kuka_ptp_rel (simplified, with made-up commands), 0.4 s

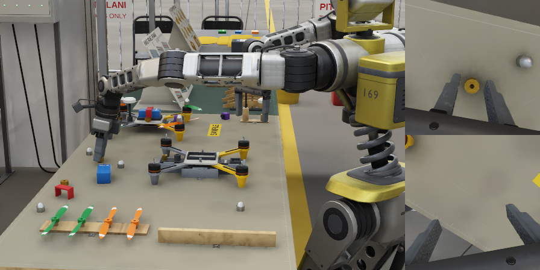R joints 100 9 -108 81 -77 75 -31, 465 3 94, 1 0 -100, 99 17 1, 96. L joints 90 42 -118 42 -78 63 48, 582 481 23, 13 16 -98, 75 -67 -1, 36. Torso joints 422. Base. Camera -1071 1308 619, 78 -56 -28, -59 -81 0

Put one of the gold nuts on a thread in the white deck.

L: PTP_REL {A1 -0.28, A2 -0.29, A3 0.12, A4 -0.58, A5 0.17, A6 -0.03, A7 -0.29}
L: GRIP(0.0)
